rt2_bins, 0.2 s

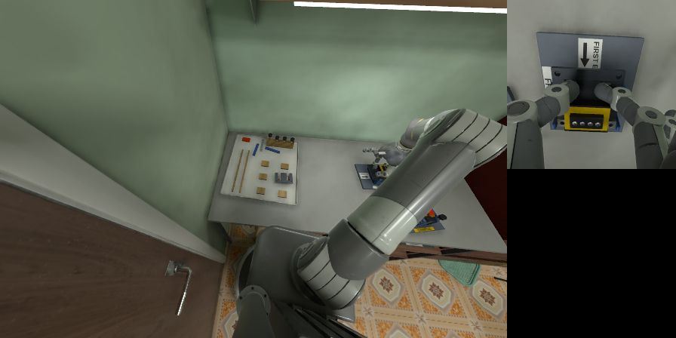R 622 -350 79, 0 0 -100, 98 21 0, 18, tips 0 -28 176, 30 118 162, 0 14 178, -30 112 167. Base. Camera 7 173 835, 52 13 -85, 24 -97 0

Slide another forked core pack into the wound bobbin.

0 128 129 129 128 128 128 218 128 129 127 128 132 126 128 135 128 128 136 121 128 128 128
